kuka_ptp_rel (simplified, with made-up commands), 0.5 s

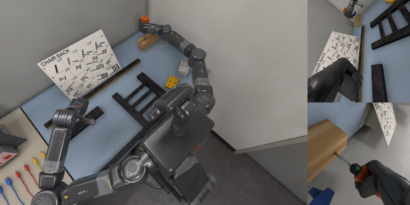R joints 89 50 -83 46 -17 24 9, 788 -467 177, 95 -31 -10, 30 95 -11, 0, tips 16 41 119, 21 57 122, 4 45 120, -12 49 119, -29 62 110. L joints 83 66 -59 119 82 -70 -7, 479 235 153, 21 15 -97, -58 82 0, 0, tips 21 -44 80, 18 -48 125, 6 -43 75, -10 -40 66, -23 -39 60. Torso joints 202. Base. Camera 29 201 930, 27 -34 -90, -68 -73 7

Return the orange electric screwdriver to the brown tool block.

R: PTP_REL {A1 -2.14, A2 -0.60, A3 1.98, A4 -1.07, A5 0.80, A6 0.41, A7 -2.28}
R: SET_ring({ring_x -0.1, ring_y 0.8, ring_z 1.3})
R: SET_little({little_x 0.5, little_y -1.0, little_z -0.7})
